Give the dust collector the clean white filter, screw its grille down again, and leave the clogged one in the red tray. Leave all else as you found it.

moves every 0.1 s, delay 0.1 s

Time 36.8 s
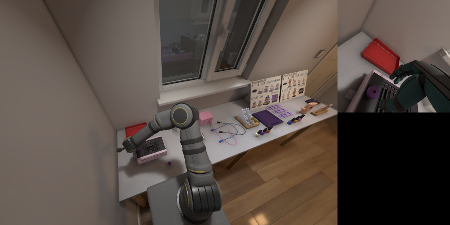C545 R446672346499600499504501600045t512511604i520568606m505568606e510576319

R499500498500574499500
R499501498500574499500e462540503
R500501499500574499500
R500501499500574499500
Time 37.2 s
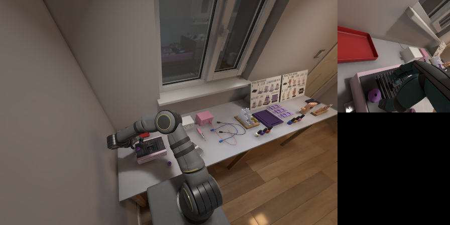C545 R445672345499600500574501567045t512511604i520568606m505568606e496586320

R500500500500573499500
R500500499500573499500
R500500500500573500500
R500500500500573500500
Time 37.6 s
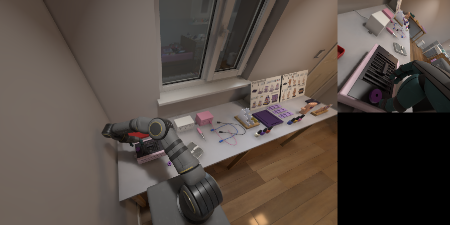C545 R444672345500600500600500495045t512511604i520568606m505568606e488598321

R500499501500573500500
R500499501499570500500
R500499501499564500500
R500499501499553500500
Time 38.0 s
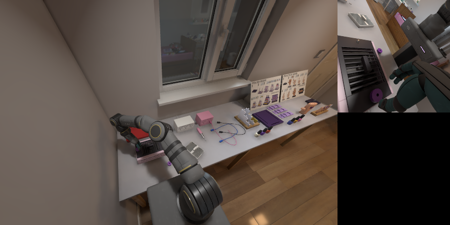C545 R444672345500600501568501427045t512511604i520568606m505568606e489605324

R500499501499541500500e528501514
R500499501500526501500
R501499501500514501500
hold
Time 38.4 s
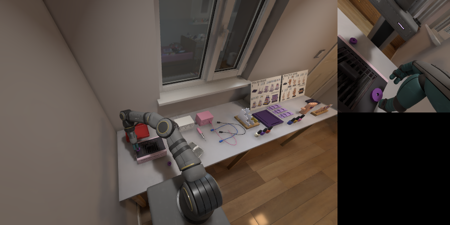C545 R444672345500600500524500403044t512511604i520568606m505568606e497606328

R501499500500502500500
hold
hold
R501508500t500501500i500499500m500498500
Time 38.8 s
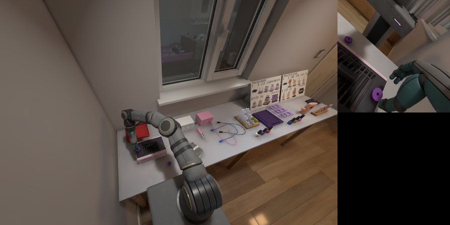C545 R444672345500600500519500402044t512511604i520568606m505568606e499605329

R500517501t500504500m500498499
R500523501t501510499i499495499m500495498
R500524501t500503500i500498500m500498500
R501521501t500498500m501500500
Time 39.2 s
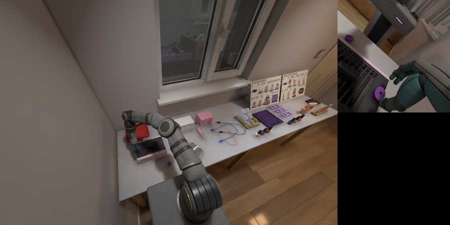C545 R444676345500600500519500402039t513514604i520567605m505565605e498608329

R501518500t500500501i500498500m501499500
R501515500t500504500i500495500m500495500
R501513500t500505500i500495500m500496500
R501509500t500505500i500495500m500496501
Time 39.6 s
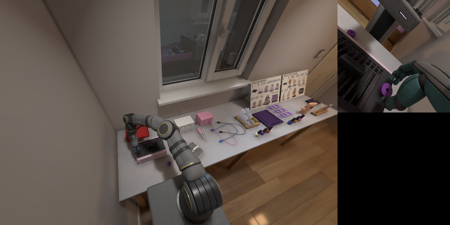C545 R444682345500600500519500402035t513516605i520563605m506563605e497611328

Rt500504500i500495500m500496500
R500502500t500504500i500495500m500495500
Rt500504500i500495500m500495500
Rt499500500i500499500m500499500
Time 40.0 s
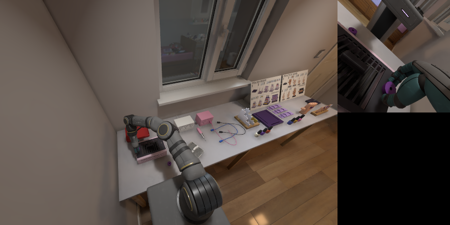C545 R444684345500600500519500402024t513521605i520557605m505558605e497613328

Rt500507498i499497499m500497499
Rt501514496i499494498m500494497
Rt502519494i499491497m499491496
Rt501518494
Ri499491498m499491497
R500499500500496500500
R500499500500477500500
R500500500500454500500
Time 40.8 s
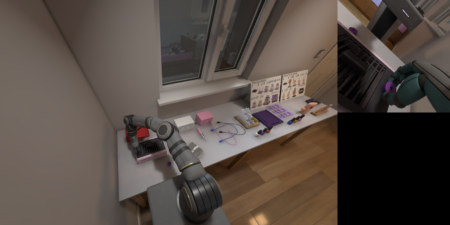C545 R444684345500600500521500402020t514524604i520556605m505557605e496613328

R500500500500436500500
R500499500500426500500
R501499500500423499500
R501499500500421499500
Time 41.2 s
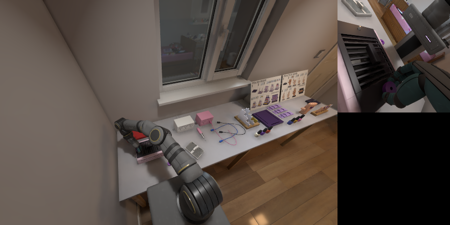C545 R444684345499600500575501433020t514524604i520556605m505557605e488614323

R501499500500421499500
R501499500500420499500
R501499500500421499500
R502499501501421499500
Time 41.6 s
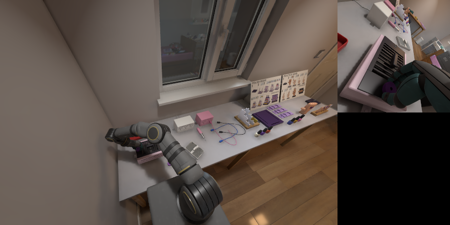C545 R444684346500600500599500511020t514523604i520555605m505556605e486606322

R502499501500421500500
R502499501500422500500
R502499501500422499500e536462503
R502499500500422499500
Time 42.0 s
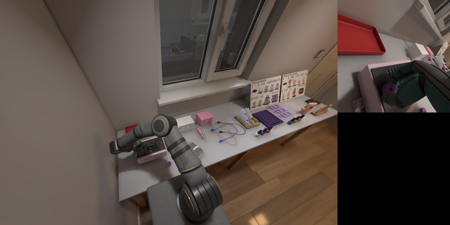C545 R443684346499600500558500581020t513522604i520554605m504555605e493593322

R502499501500422500500
R502499501500422500500t500519495m501494498
R503499501500422500500e546477500
R502499501500422500500
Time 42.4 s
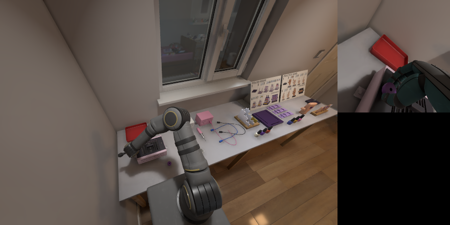C545 R443684346500600500479500598020t514522604i520554605m505555605e505582323

R503500501500422500500t499520494
R502500501500421500500
R502499502500421500500
R502499502500421500500
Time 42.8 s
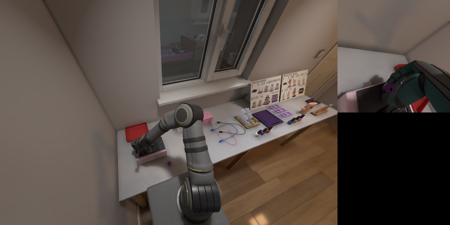C545 R443684345500600500414500551020t513522605i520554605m506556605e516578322

R502499503499422500500e490517510
R502499503499422500500
R501499503499422500500
R501499503500422500500
